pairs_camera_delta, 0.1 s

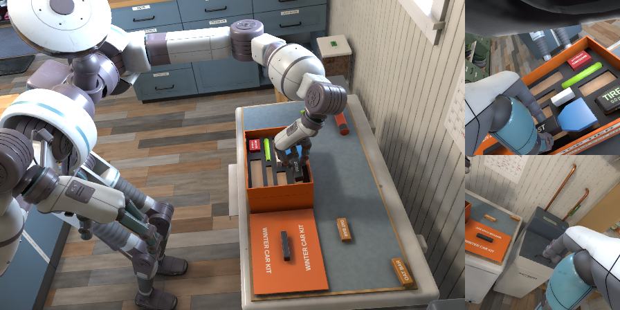R -219 157 748, 13 72 69, 97 4 -23, 119, tips 21 -14 152, 30 130 154, 6 130 155. L 196 22 1199, 28 70 66, 96 -24 -16, 9, tips 22 -38 153, 23 -79 154, 9 -56 78. Base. Camera 1018, -13 -71 -69

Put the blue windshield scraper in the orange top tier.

R: position x=+0 y=+0 z=+0 thumb thumb_x=+0 thumb_y=+0 thumb_z=+0 index index_x=+0 index_y=+0 index_z=+0 | L: position x=-1 y=+2 z=+1 rotation rx=+0.1 ry=-0.1 rz=+0.0 grip=-9 thumb thumb_x=+2 thumb_y=-13 thumb_z=-3 index index_x=+2 index_y=+13 index_z=-4 middle middle_x=+0 middle_y=+1 middle_z=+0 | base forward=+0 left=+0 turn_left=+0.0
